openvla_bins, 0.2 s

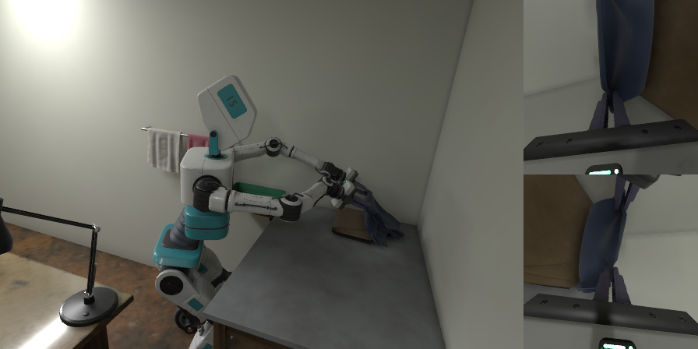R 497 152 1487, 86 40 32, 51 -77 -38, 7. L 557 100 1656, 85 50 15, -52 79 33, 11. Base. Camera 751, 6 -94 -32

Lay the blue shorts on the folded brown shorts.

117 133 133 130 126 133 11 117 133 134 129 126 134 13 128 128 128
